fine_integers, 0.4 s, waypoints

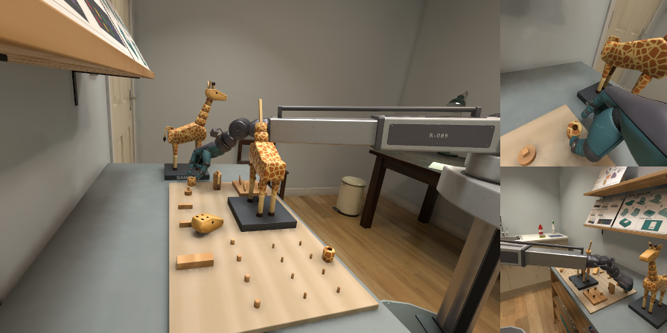R 960 -96 55, 27 33 -90, 77 -64 0, 20, tips 15 21 122, 15 75 123, 6 36 87, -9 31 78, -18 33 70. Camera 732 745 354, 4 -96 -28, -99 -7 10
95990,-9623,5502,-26177,-12369,-5882,1958,1511,2079,12228,1537,7452,12297,645,3621,8705,-896,3149,7847,-1834,3251,7007

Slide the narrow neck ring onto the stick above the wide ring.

96457,-8908,3586,-26179,-12375,-5880,1945,1524,2084,12230,1533,7470,12296,611,3619,8647,-897,3116,7836,-1783,3199,7039
